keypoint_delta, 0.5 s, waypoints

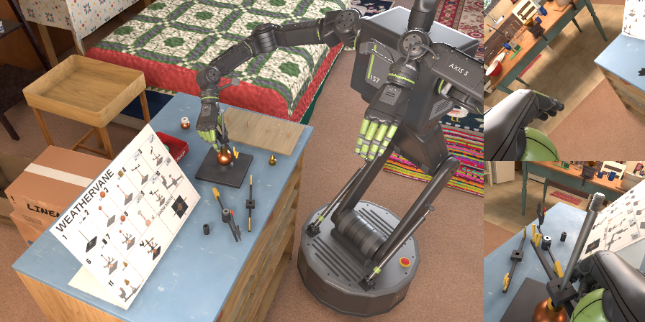R -74 947 1079, 34 91 -22, -34 -10 -93, 31, tips 15 15 124, 15 79 125, 6 44 74, -10 40 66, -21 39 59. L 298 669 778, 0 100 0, 59 0 81, 96, tips 15 12 123, 21 -106 124, 4 -106 125, -13 -107 122, -28 -104 102. Base. Camera 1059, -1 69 72, 100 1 0

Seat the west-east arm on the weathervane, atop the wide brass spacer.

R502493504490498473499502514t501518497i502483497m500500497r500500497l500500497 L500500500 B500500500
